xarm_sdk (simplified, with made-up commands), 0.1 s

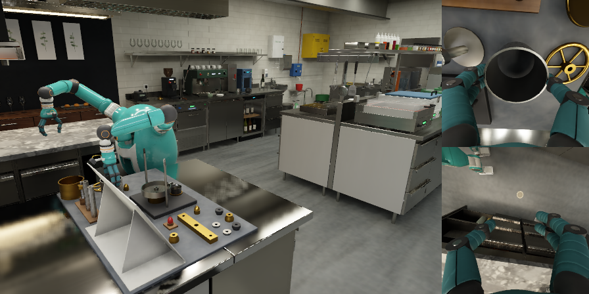R 404 -322 219, 1 0 -100, 100 1 1, 67, tips 0 -43 145, 12 42 146, -12 41 147. L 477 341 96, -1 1 -100, -25 -97 0, 91, tips 0 56 145, 12 -52 146, -12 -52 146. Base. Camera 1224 1489 658, -78 -54 -30, -57 82 0
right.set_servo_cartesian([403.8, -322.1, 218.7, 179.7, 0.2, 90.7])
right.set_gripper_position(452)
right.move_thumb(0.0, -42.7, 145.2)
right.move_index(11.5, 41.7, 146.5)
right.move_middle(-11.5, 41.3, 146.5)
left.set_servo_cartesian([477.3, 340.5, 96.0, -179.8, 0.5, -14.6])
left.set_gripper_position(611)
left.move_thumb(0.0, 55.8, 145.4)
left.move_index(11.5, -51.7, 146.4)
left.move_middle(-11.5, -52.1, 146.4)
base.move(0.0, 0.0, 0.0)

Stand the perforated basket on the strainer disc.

right.set_servo_cartesian([403.5, -322.3, 218.7, 179.7, 0.2, 90.7])
right.set_gripper_position(455)
right.move_thumb(0.0, -42.6, 145.2)
right.move_middle(-11.5, 41.7, 146.5)
left.set_servo_cartesian([476.4, 340.2, 125.0, -179.8, 0.5, -14.5])
left.set_gripper_position(511)
left.move_thumb(0.0, 24.7, 143.5)
left.move_index(11.5, -25.9, 144.4)
left.move_middle(-11.5, -26.3, 144.4)
base.move(-0.2, 0.1, 0.0)
